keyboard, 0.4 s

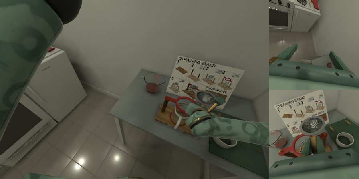R 325 442 291, 53 53 66, 78 -1 -62, 17. L -427 112 230, -21 67 71, 73 -37 57, 110. Base. Head 6 47. Camera 685, 0 73 68, 100 0 0

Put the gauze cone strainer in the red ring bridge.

R> a56 f11 s6 q10 x17
